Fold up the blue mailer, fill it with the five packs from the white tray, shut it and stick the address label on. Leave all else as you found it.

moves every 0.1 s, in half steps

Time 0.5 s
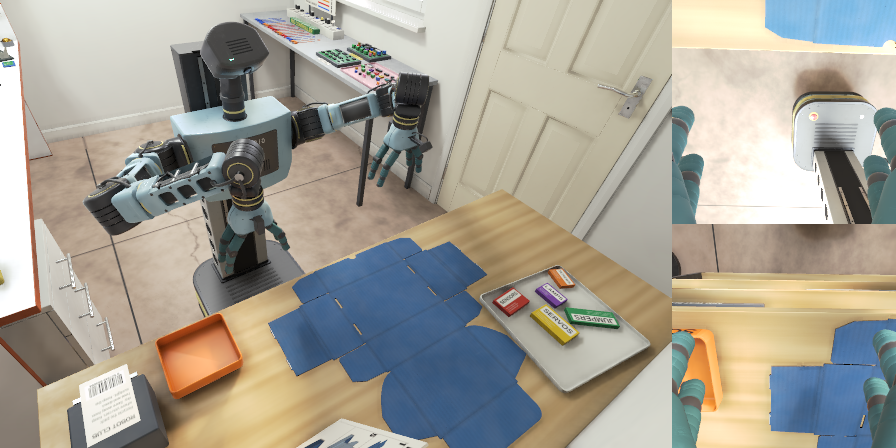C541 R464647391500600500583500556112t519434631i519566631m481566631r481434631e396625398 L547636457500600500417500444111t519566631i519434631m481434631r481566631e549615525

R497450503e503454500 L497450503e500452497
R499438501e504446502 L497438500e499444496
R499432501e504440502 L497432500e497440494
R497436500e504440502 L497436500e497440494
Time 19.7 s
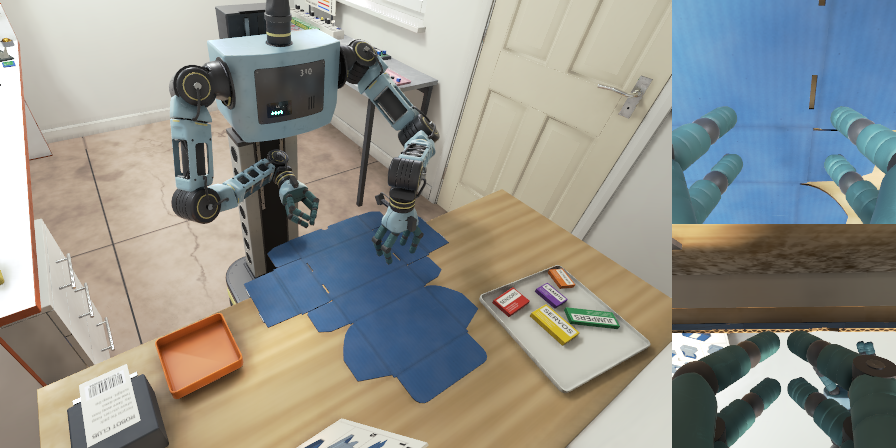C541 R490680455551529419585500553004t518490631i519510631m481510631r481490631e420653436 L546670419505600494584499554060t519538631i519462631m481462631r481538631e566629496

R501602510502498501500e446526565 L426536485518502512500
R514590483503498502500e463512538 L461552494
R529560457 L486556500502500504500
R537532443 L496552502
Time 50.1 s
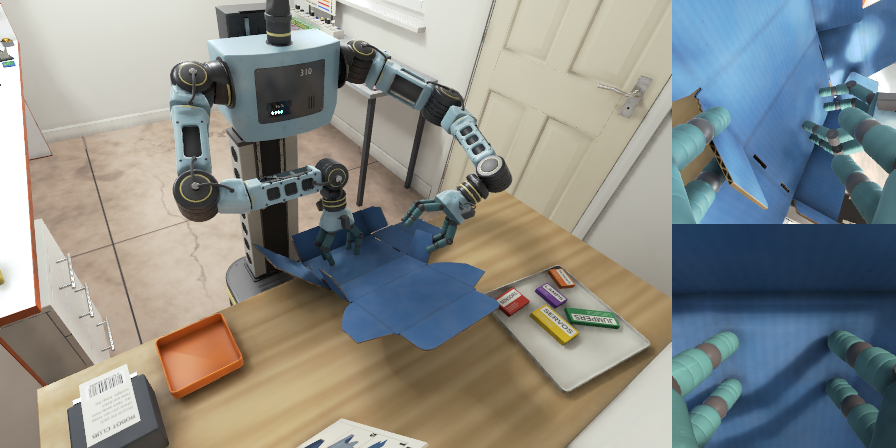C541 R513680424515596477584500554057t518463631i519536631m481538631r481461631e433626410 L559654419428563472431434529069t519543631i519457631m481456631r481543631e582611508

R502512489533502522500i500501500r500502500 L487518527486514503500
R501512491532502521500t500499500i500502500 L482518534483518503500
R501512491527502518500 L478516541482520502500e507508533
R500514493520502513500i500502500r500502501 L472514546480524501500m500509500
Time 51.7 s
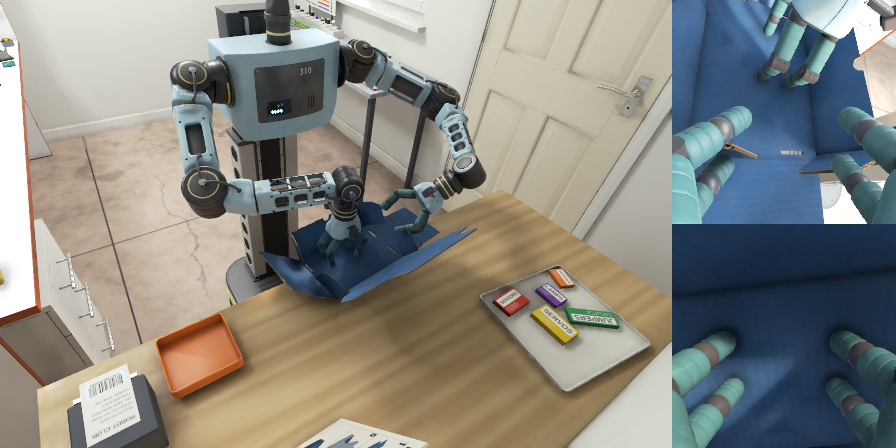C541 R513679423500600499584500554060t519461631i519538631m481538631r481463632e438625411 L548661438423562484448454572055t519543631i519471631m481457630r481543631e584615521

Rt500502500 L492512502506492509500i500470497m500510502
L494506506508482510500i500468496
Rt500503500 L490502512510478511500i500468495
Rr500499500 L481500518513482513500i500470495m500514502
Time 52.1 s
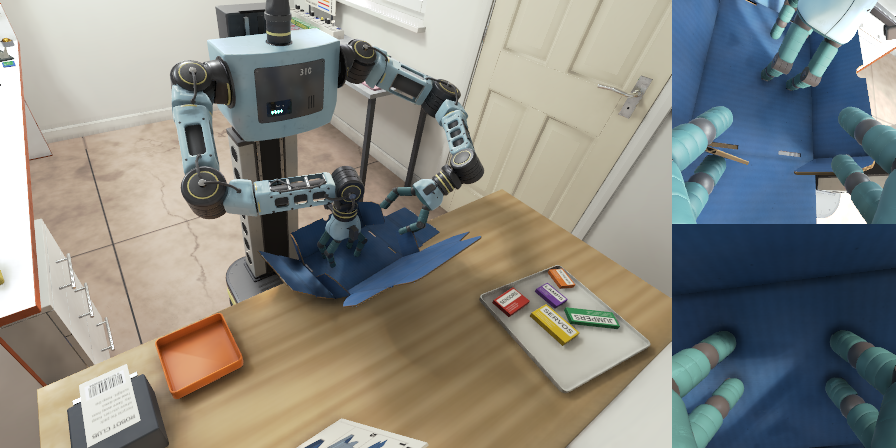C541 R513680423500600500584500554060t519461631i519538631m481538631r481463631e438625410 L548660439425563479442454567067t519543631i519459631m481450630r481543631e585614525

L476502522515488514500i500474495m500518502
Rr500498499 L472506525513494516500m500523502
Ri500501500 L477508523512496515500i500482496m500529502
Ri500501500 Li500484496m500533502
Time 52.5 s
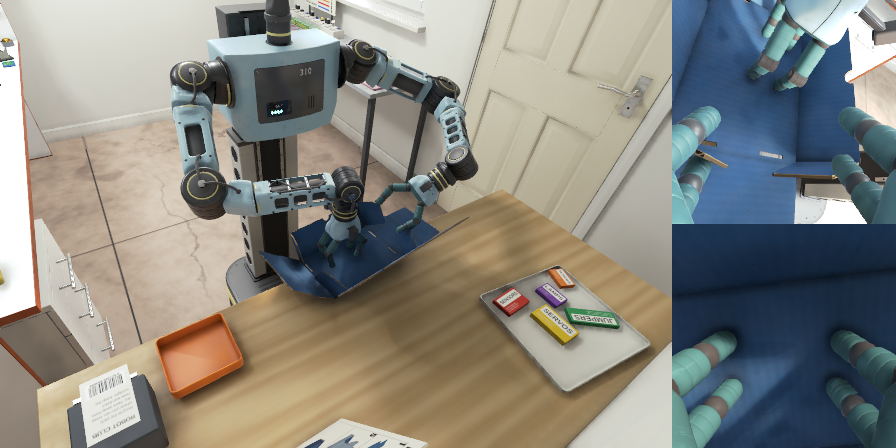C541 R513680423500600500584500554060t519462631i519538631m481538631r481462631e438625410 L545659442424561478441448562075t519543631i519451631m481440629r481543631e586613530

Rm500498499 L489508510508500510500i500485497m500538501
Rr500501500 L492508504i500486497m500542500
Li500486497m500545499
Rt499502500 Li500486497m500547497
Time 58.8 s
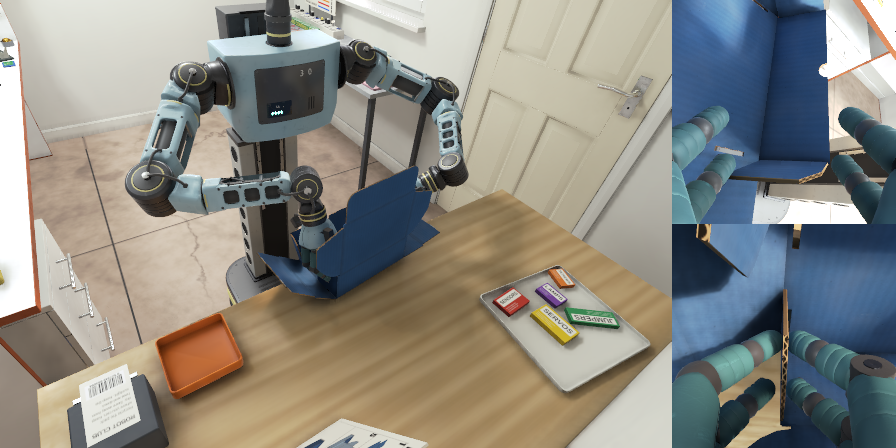C541 R504668397524594475573500568000t519492631i519509632m481508631r481485631e415619405 L538662449417554485447434554070t519543631i519456632m481457631r481543631e585614531

Rt500505498i500492497m500494498r500507498
R497500501t500514492i500477487m500480488r500523490 Li500491498
Rt499523485i500465475m500468477r500535479
Rt499525483i500463471m500466473r500532478
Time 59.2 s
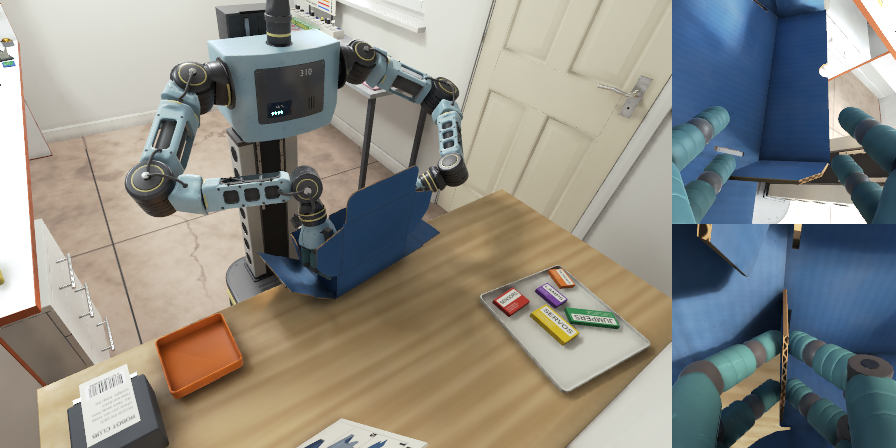C541 R504668398524594475573500568000t519494631i519507631m481505630r481492629e414619405 L538662449417554485447434554070t519543631i519457631m481457631r481543631e585614531

Ri500464472r500530480
R498500499m500467474r500529480
Rt500523485
hold
L500506500i500491499
R496500499500504500500 L502506497503502502500
R494500498500506500500 L505506492503506502500
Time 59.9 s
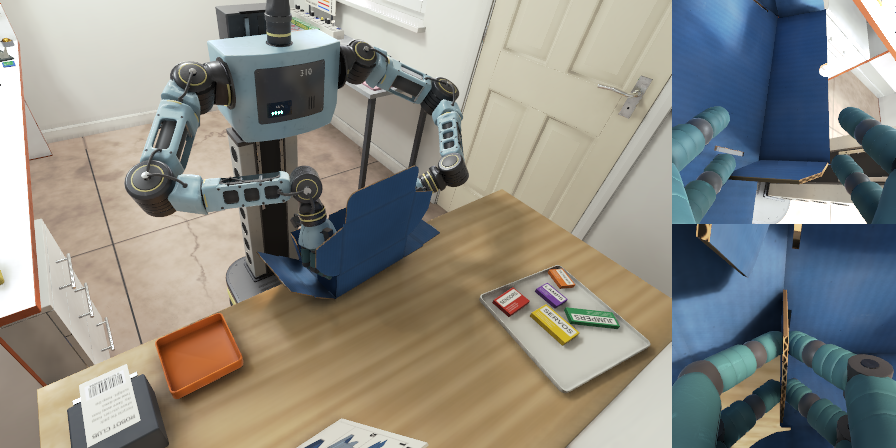C541 R503669398524594475573500568000t519494630i519507631m481505630r481492628e414619405 L538662449417554485448434554070t519543631i519457631m481457631r481543631e585614531

R495500497500508500500 L509506487503508502500
R495500497500508500500 L510506485503508502500
R495500497500510500500 L510506485502508501500
R495498497500510500500 L510506485502508501500
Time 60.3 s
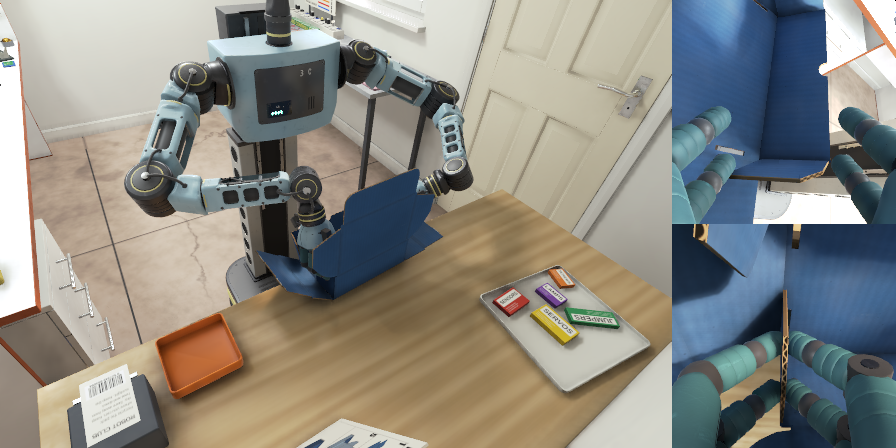C541 R503669397522594473576500565000t519494630i519507631m481505630r481492628e414620405 L540662446416554489451434557069t519543631i519458631m481457631r481543631e585616527

R495498497500510500500 L510506485503508502500
R497500498500508500500 L510504485503508502500
R496504499500506500500 L509498489i500489499
R497506501 L511490495
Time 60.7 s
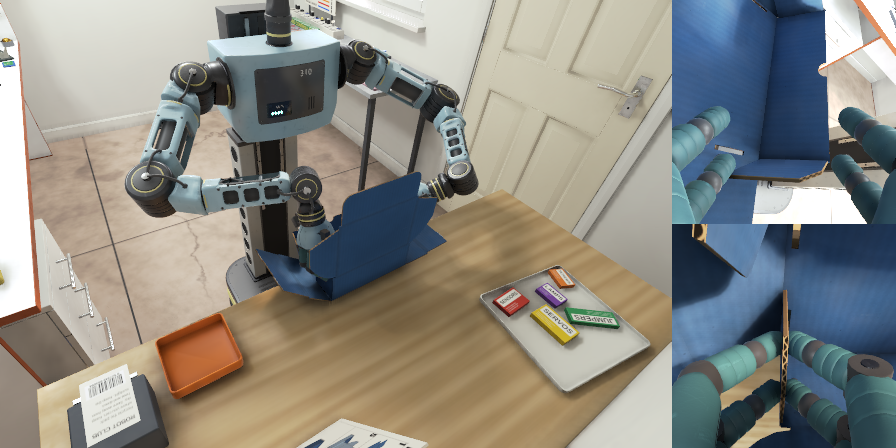C541 R502669397521594472580500561000t519494630i519507631m481505630r481492629e414620405 L542662444416553493453434559071t519543631i519456631m481457631r481543631e584616523

L521474502499500502500
R499506502 L539458506492498502500
L570458510476492504500i500504501
L597468509460488507500i500508501
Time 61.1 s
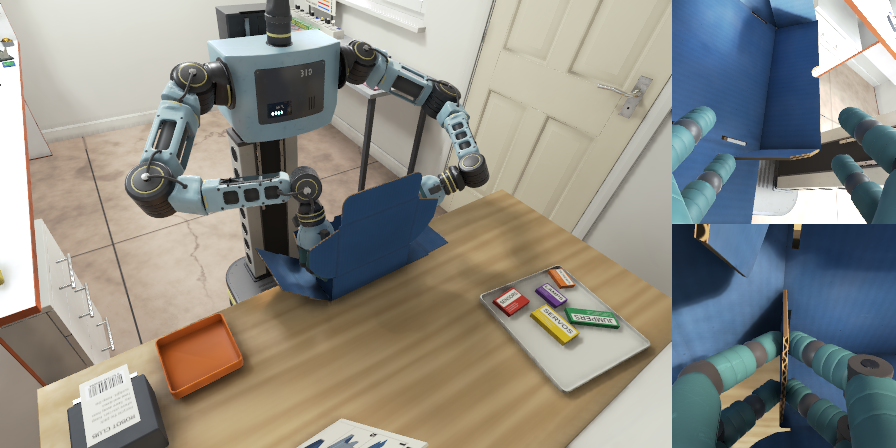C541 R502669397521594472580500560000t519494630i519507631m481505630r481492628e414620405 L550656445415551487453438563077t519543631i519449631m481457631r481543631e585614525

L609488505448484506500
L608506499443484506500i500506500
L591532488447484504500
L571548482454486501500e490526489
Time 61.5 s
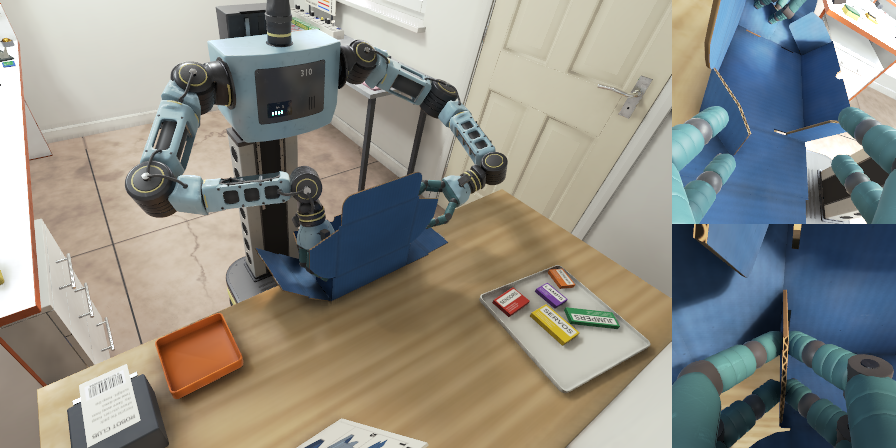C541 R502669397521594472580500560000t519494630i519507631m481505630r481492629e414620405 L567657444416541465449458575070t519543631i519456631m481457631r481543631e585616531

L543544482468490501500
hold
hold
hold
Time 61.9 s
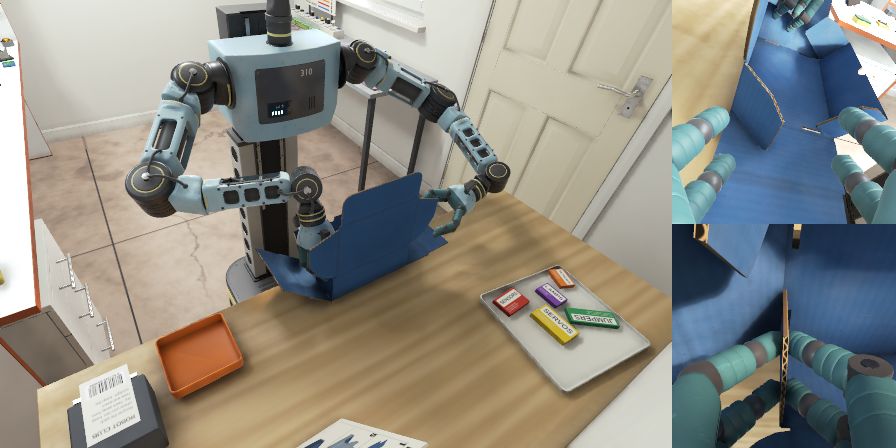C541 R502669397521594472580500560000t519494630i519507631m481505630r481492629e414620405 L571661442417536458446465577070t519543631i519457631m481457631r481543631e584618530

Rm500468475
hold
hold
hold
L497498501
L497496501
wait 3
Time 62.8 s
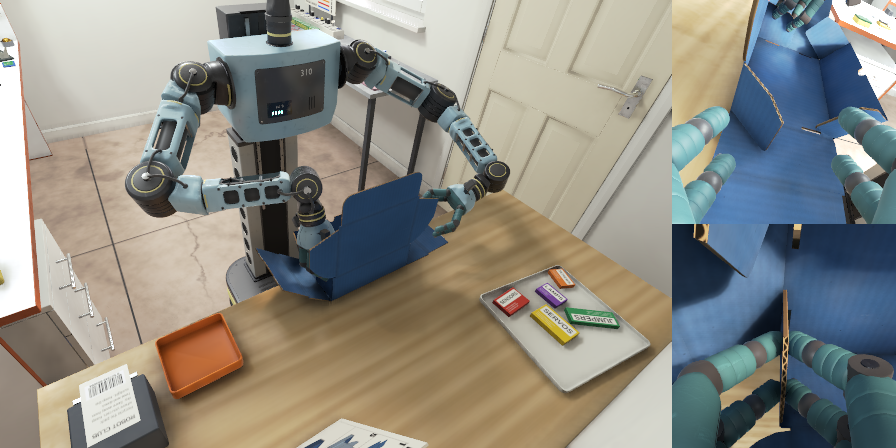C541 R502669397521594472580500560000t519494630i519507631m481505630r481492629e414620405 L571661442417536458446465577070t519543631i519457631m481457631r481543631e584618530

L476498494503502499500
L452498485507502497500
L436498482509504497500
L431496481512504496500
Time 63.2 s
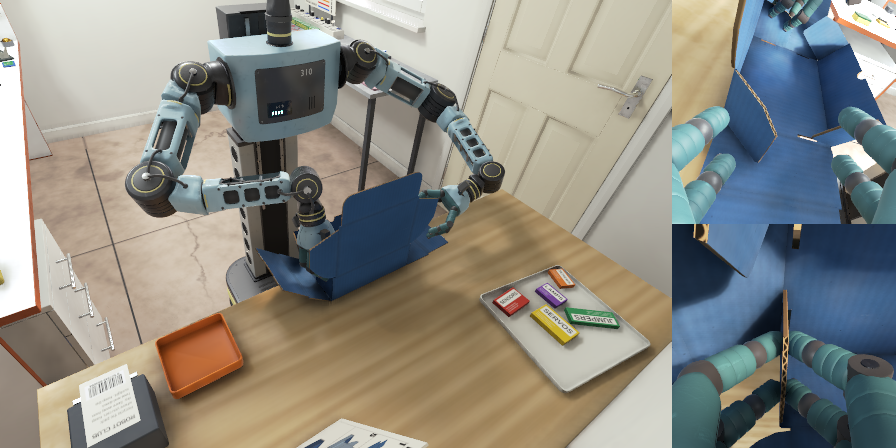C541 R502669397521594472580500560000t519494630i519507631m481505630r481492629e414620405 L567661440417538460447464577070t519543631i519457631m481457631r481543631e584618530

L435494486516506494500
L439490491519508489500
L444488494523510484500
L447488497525512480500
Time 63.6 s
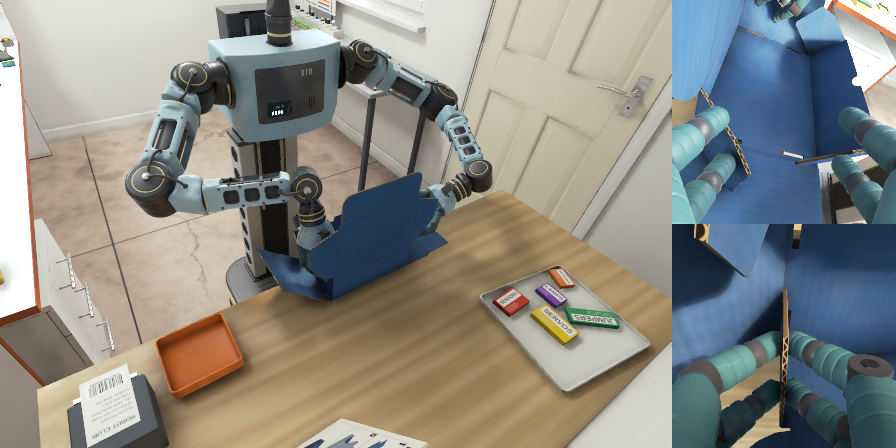C541 R502669397521594472580500560000t519494630i519507631m481505630r481492628e414620405 L555660438418547468448459575070t519543631i519457631m481457631r481543631e584617528

L452490497526514479500
L456492495524514478500
L467498495515512484500
L479504496508506491500m500501500
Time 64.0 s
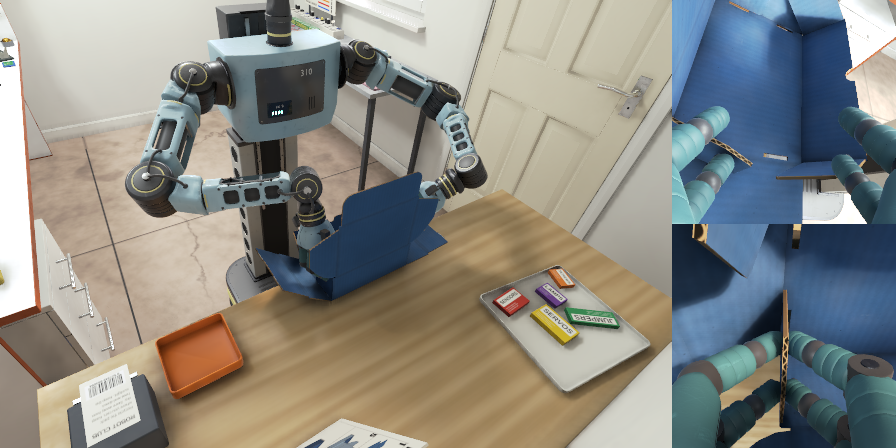C541 R502669397521594472580500560000t519494630i519507631m481505630r481492628e414620405 L548659437421559480448455573070t519543631i519457631m481456631r481543631e585615523

L491512499
L494514501
L497516501m500501500
L497516501
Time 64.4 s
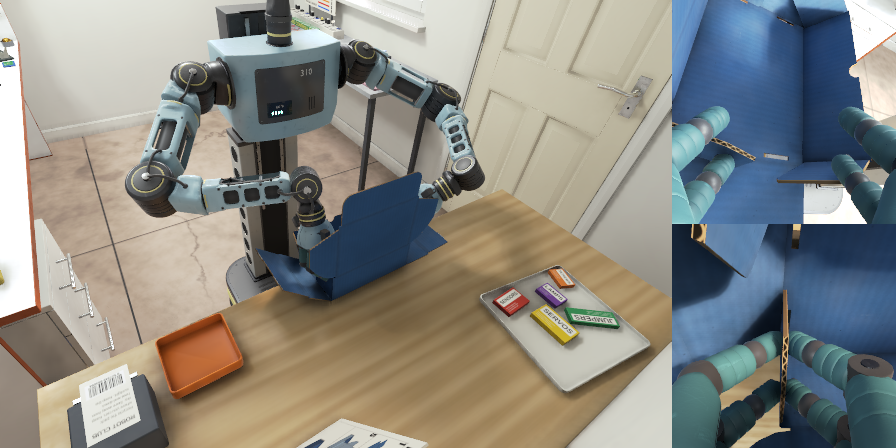C541 R502669397521594472580500560000t519494630i519507631m481505630r481492629e414620405 L547661437423561483448454572070t519543631i519457631m481456631r481543631e584615522

Lm500501500
Lm500501500
hold
Li500498501
Li500497501
Ri500464471m500468476
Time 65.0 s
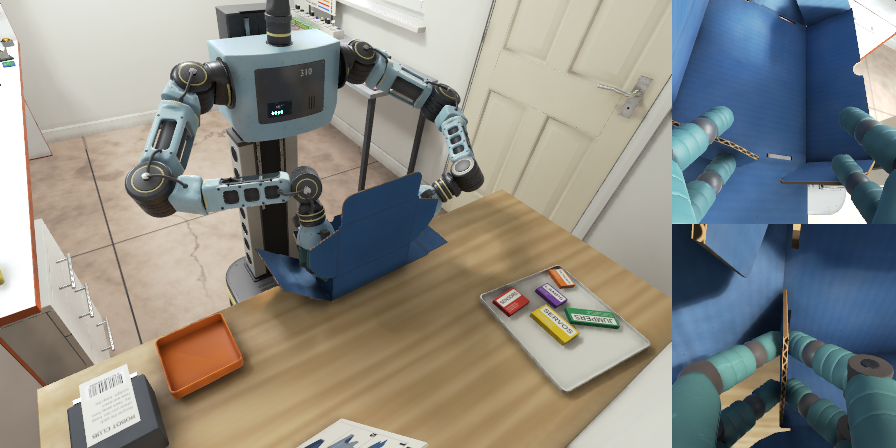C541 R502669397521594472580500560000t519494630i519507631m481505630r481492629e414620405 L547662437423561482448455573067t519543631i519459631m481457631r481543631e584616522

Rt500512494i500479488m500482490r500516492 Li500496500
R497504501t500501500i500500501m500500499r500501500 Li500495500m500500501
R497502501t500498500i500502500m500502500r500498500
R497502501t500496500i500504500m500504500r500496500 Li500494500
R493484507t500489500i500510499m500511500r500489501
R487452516499498502500t500488500i500512499m500513500r500486501
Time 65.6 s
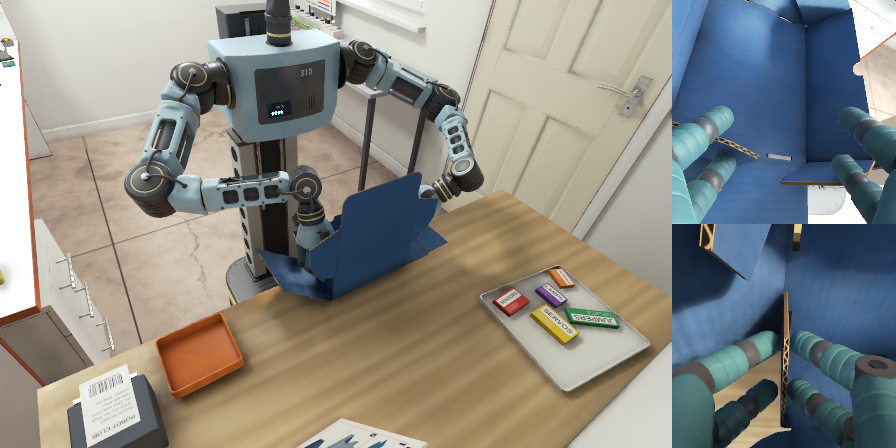C541 R501668397521594472580500560010t519487631i519513631m481512630r481486629e414620405 L547662437423561483448455573067t519543631i519459631m481457631r481543631e584616522

R484426532497488505500t500488501i500512500m500513501r500486502 Li500493499
R484420549493472510500t500485500i500516500m500517500r500483501
R487430568488448518500m500513501r500490501 Li500492499
R491442583484424525500
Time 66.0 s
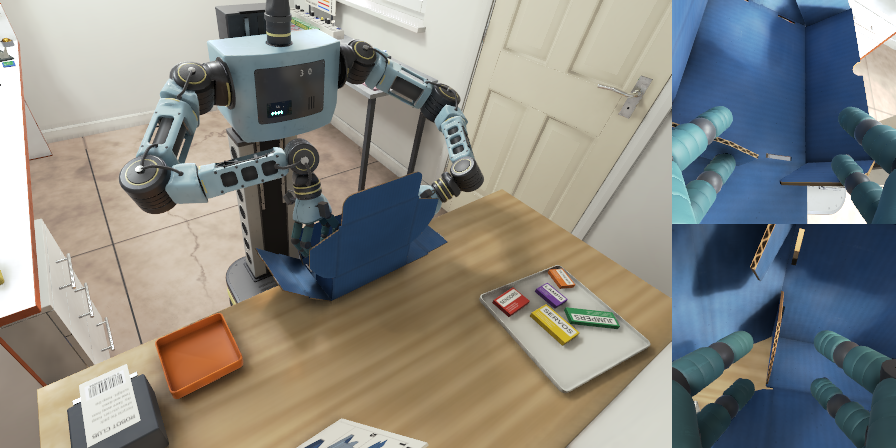C541 R499655406520594472567508574041t519471631i519529631m481528631r481470631e414615403 L547662437423561483448455573068t519543631i519459631m481457631r481543631e584616522

R491458597477406531500t500496500i500504500m500504500
R491476604474398533500 Li500492499
R490498610466396533500
R488522614459396530500 Li500491499m500500499
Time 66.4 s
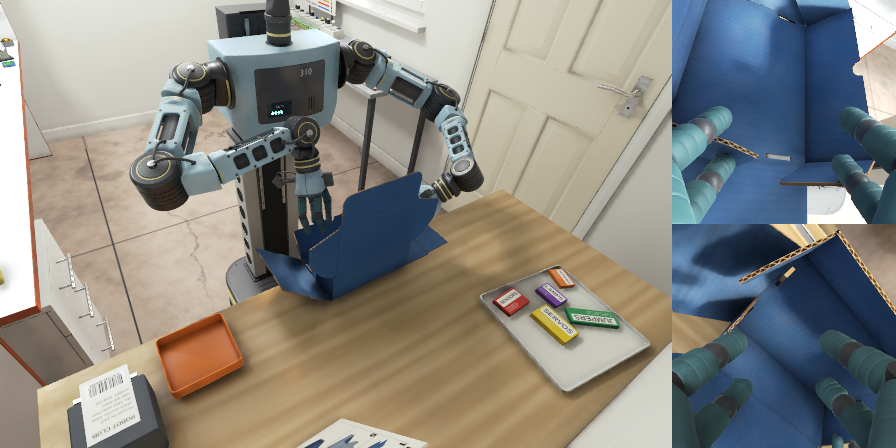C541 R498652423521592468513530594046t519469631i519531631m481531631r481469631e420612402 L547662437423561483448455573068t519543631i519458631m481457631r481543631e584616522

R485540617454398530500e572498504
R484550619450400529500e588498508
R487556592457418525500
R499560545474450514500 Li500491500
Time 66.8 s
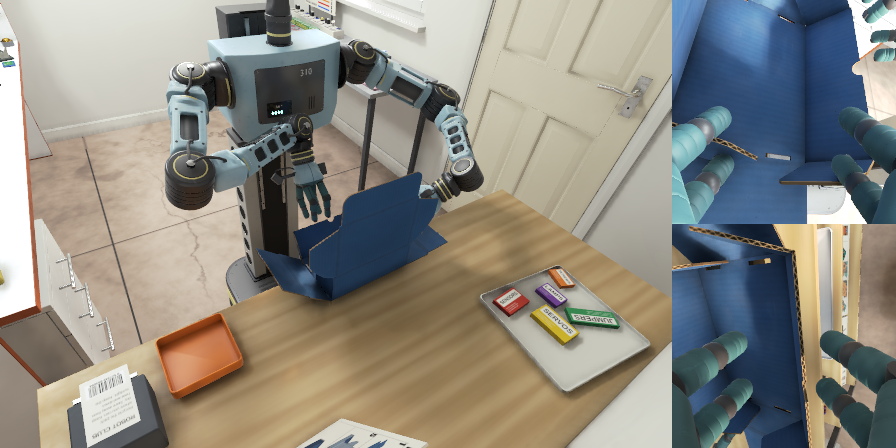C541 R496660440528585456459552575046t519469631i519531631m481531631r481469631e434612403 L547662437423561483448455573068t519543631i519458631m481456630r481543631e584616522

R512564500 Li500490500
R516564475 Lm500502501
R515554474500498500500t500505500i500495500m500495500r500505500 Li500490499
R509532482
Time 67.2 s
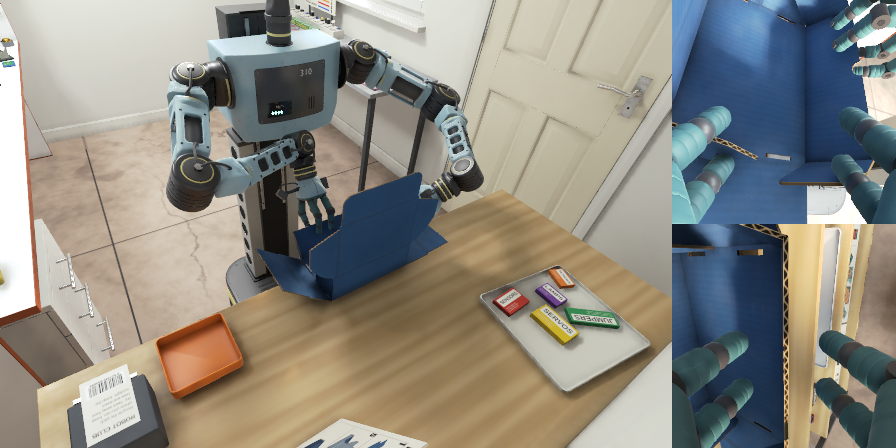C541 R499670437529585455454553571043t519471631i519529631m481529631r481471631e434614404 L547662437423561483448456573069t519543631i519458631m481456631r481543631e584616522

R503514492i500495500r500505500 L499506502
Rt500505500i500495500m500495500r500505500
Rt500505500i500495500m500495500r500505500
Ri500495500m500495500r500505500 Li500489499
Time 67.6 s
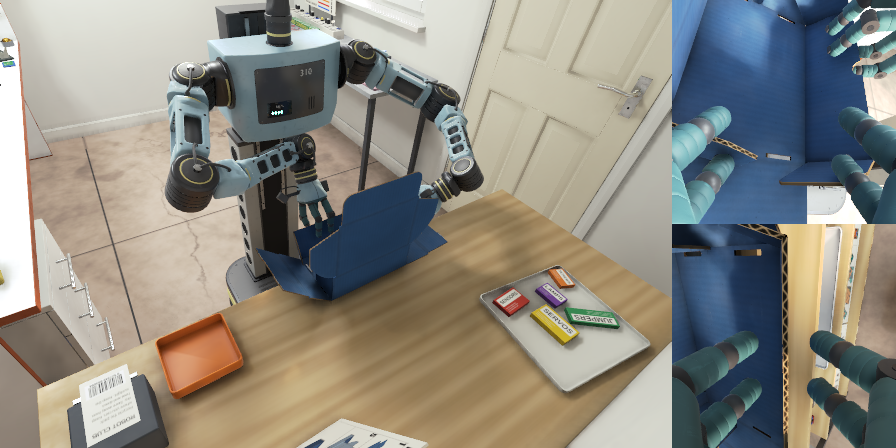C541 R499671437529585455454553571031t519477631i519524631m481524631r481476631e434614404 L547662437423561483448456573069t519543631i519458631m481456631r481543631e584616522

Rt500505500i500495500m500495500r500505500
Rt500504500i500495500m500495500r500505500 Lm500503501
Rt500505500i500495500m500495500r500505500
Rt500504500i500495500m500495500r500505500
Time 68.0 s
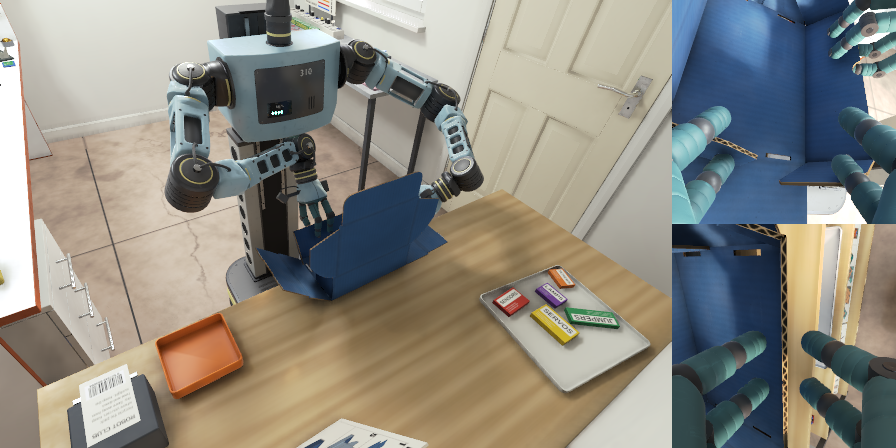C541 R499671437529585455454553571020t519482631i519518631m481518631r481482631e434614404 L547662437423561483448456573069t519543631i519458631m481456631r481543631e584616522

Rt500504500i500495500m500495500r500505500 Lm500503500
Rt500504500i500495500m500495500r500505500
Rt500504500i500495500m500495500r500505500
Rt500504500i500495500m500495500r500505500 Li500488499
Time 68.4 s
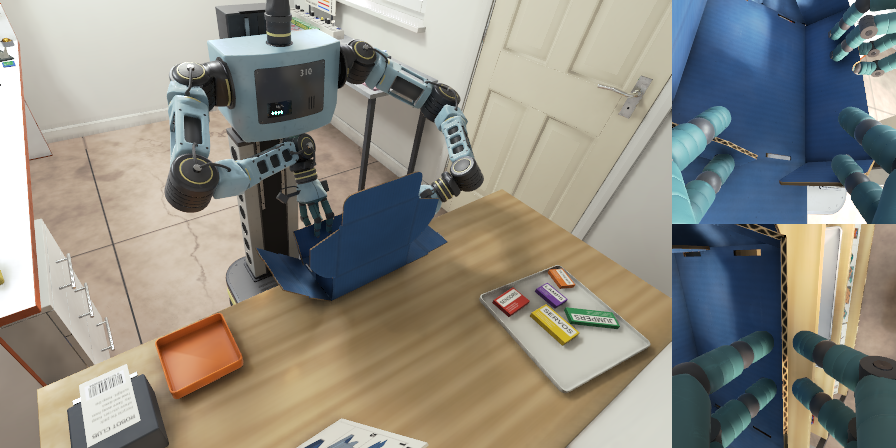C541 R499671437529585455454553571010t519487631i519513631m481513631r481487631e434614404 L547662437423561483448456573069t519543631i519458631m481456631r481543631e584616522

Rt500504500i500495500m500495500r500505500
Rt500504500i500495500m500495500r500505500 Lm500504500
Rt500505500i500495500m500495500r500505500 Li500488498
Rt500505500i500495500m500495500r500505500
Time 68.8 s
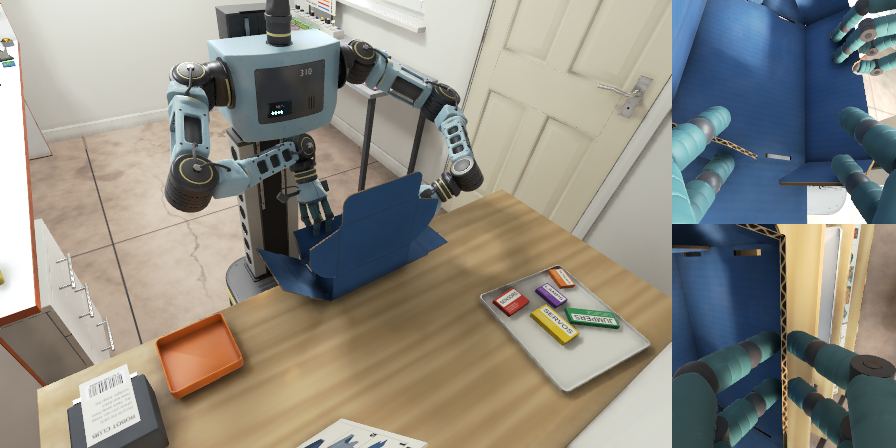C541 R499671437529585455454553571000t519492631i519508632m481508632r481492632e434614404 L547662437423561483448456573069t519543631i519458631m481456631r481543631e584616522

Rt500505500i500499500m500500499r500500499
Rt500505498i500491496m500491496r500509496
Rt500514492i500476486m500476486r500524486
Rt500522485i500465474m500465475r500535475 Lm500505500
Rt500524484i500463471m500464472r500536472 Li500487499
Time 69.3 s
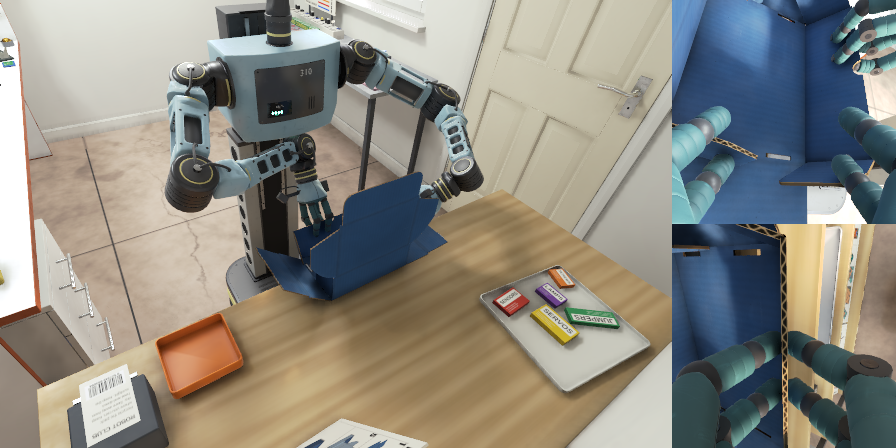C541 R499671437529585455454553571000t519494630i519507631m481507631r481494631e434614404 L547662437423561483448456573069t519543631i519458631m481456631r481543631e584616522

Rt500523485i500464472
Rr500535473
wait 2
R505496492518500512500
R512494482537500524500 Lm500505500
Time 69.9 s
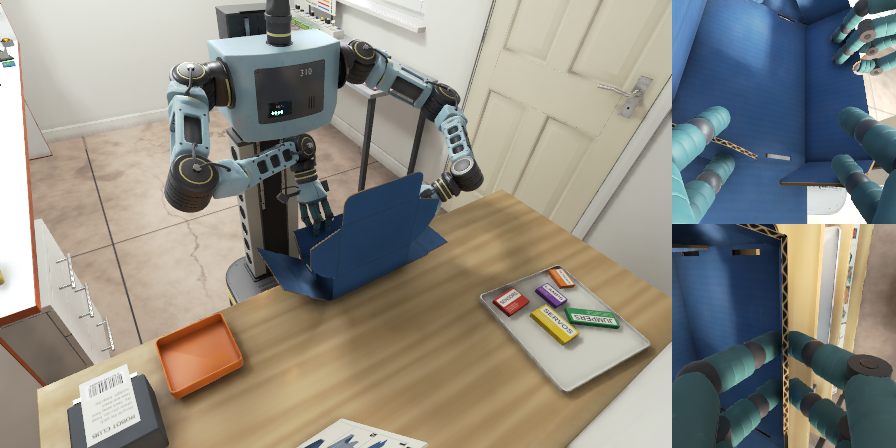C541 R499671437529585456454553571000t519494630i519506631m481506630r481494630e433614404 L547662437423561482448456573069t519543631i519457631m481457631r481543631e584616522

R518490473548500532500
R520490470554500535500
R521492468556500535500
R520492470555502533500 L502506501502502501500
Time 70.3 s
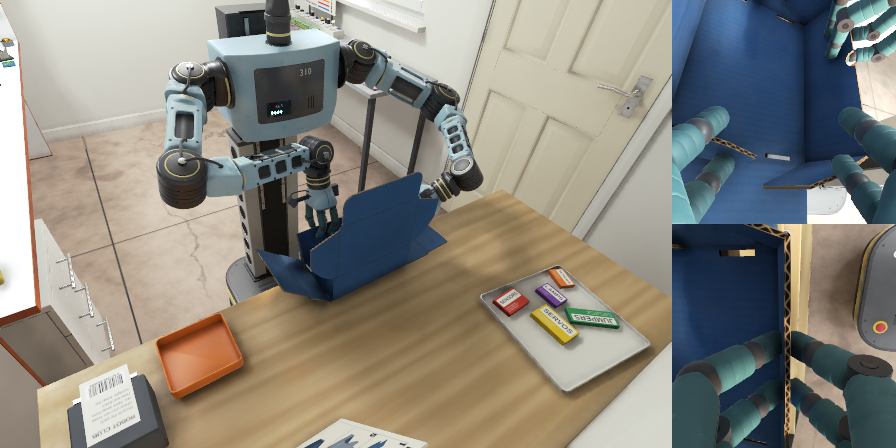C541 R501670433512597480447523581000t519494630i519506631m481506630r481494630e431610402 L547662437423561482448456573070t519543631i519457631m481456631r481543631e584616522

R514496478540502524500 L504512505493510500500
L504516508484518499500m500506501
L502520508480514494500
R502500501502500501500 L497522505480506487500e503496517
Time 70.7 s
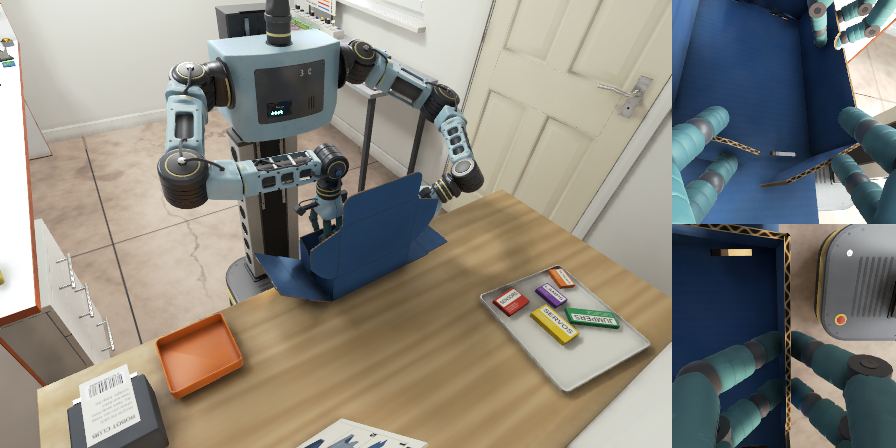C541 R503669430500600501446499584000t519494630i519506631m481507630r481494630e432610402 L547663438423561483453462579070t519543631i519456631m481459631r481543631e584616522

L492522502480496482500m500503500
L490522501480490480500m500501500
L491522499479490481500m500499500
R501500498 L492522497478492483500i500491499m500498500
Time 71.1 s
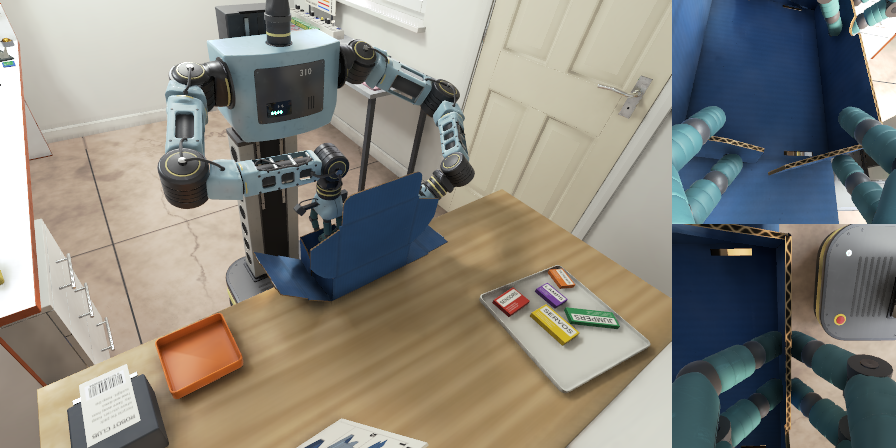C541 R503669431499600501446499584000t519494630i519506631m481506630r481494630e432610403 L546666438431567472447481583073t519543631i519454631m481462631r481543631e585615528

L493520493478498483500i500492499m500496500
L493520493479500484500i500494499m500495500
L492518490484502487500i500496499m500495500
L490514489491502492500i500499500m500494500
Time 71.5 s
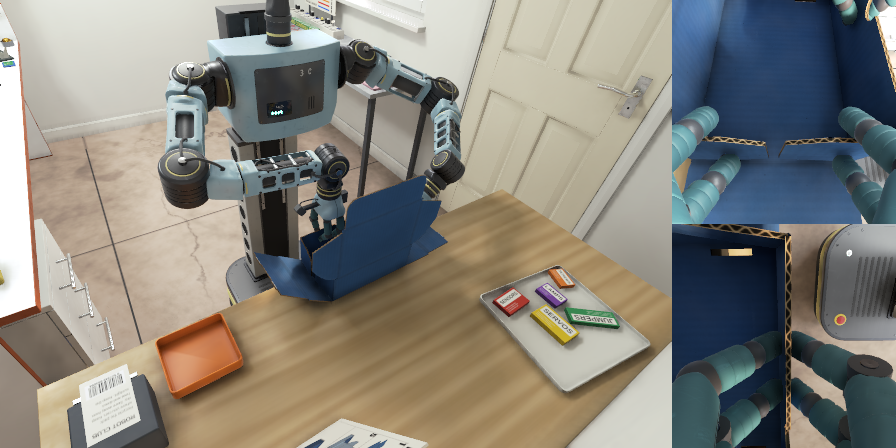C541 R503669430499600501446499584000t519494630i519506631m481506630r481494630e432610403 L545668436438569462446498584077t519543631i519449630m481461631r481543631e585615532

L491510492i500501500
L492510495i500503501m500494500
Rt500521487 L495510497500500500500m500498500r500498500
Lt499495500i500510502m500505500r500492500
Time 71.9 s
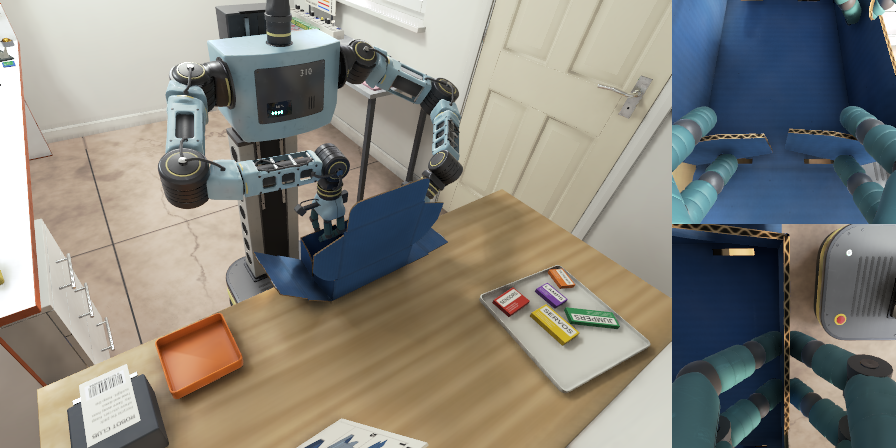C541 R503669430499600501446498584000t519494630i519506631m481506630r481494630e432610403 L545668435439570462446500584079t519544631i519449630m481459631r481544631e585615531

Lt499492500i500516502m500511500r500486500
Lt499489499i500519501m500514499r500483499
Lt500493500i500514500m500509500r500490500
Lt500496500i500510499m500503500r500497500
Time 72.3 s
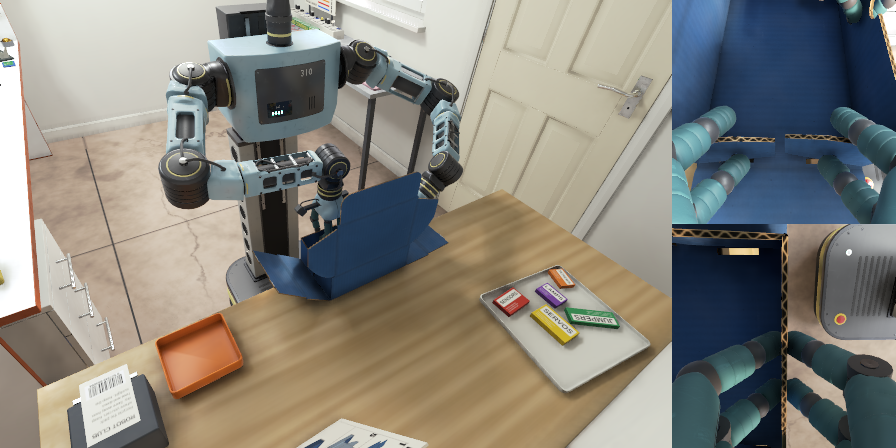C541 R503669430499600502446498584000t519494630i519506631m481506630r481494630e432610403 L545669435439569461446500584060t519538631i519461632m481468631r481532631e585615531

Lt500501500i500503499m500496500r500504500
Rt500517490i500470479m500470480r500529480 L496504502t499503501i500499500m500493501r500507501
Rt500507497i500487494m500488494r500512494 Lt499503500i500497500m500492500r500508500
Rt500499500i500501500m500501500r500499500 Lt500503500m500491500r500508500
